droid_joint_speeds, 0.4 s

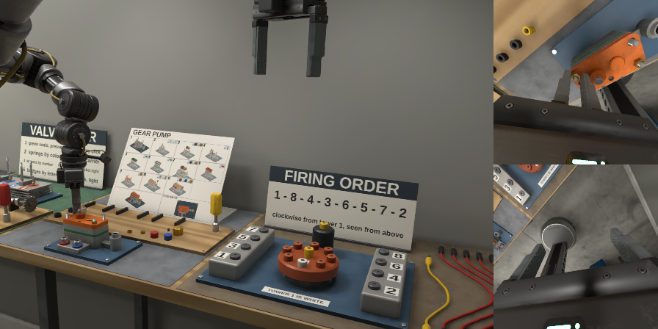R joints -31 147 40 90 -82 46 128, 499 -389 486, 0 0 -100, 0 -100 0, 110. L joints 90 48 -118 127 -68 -16 148, 381 308 88, 0 0 -100, -31 -95 0, 17. Torso joints 865. Camera 36 -891 484, 60 77 -22, 79 -61 3

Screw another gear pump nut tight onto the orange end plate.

[0.00, 0.00, 0.00, 0.00, 0.00, 0.00, 0.00, 0.00, -0.01, 0.00, 0.00, -0.01, 0.00, 0.00, 0.00, 0.92, 0.000]
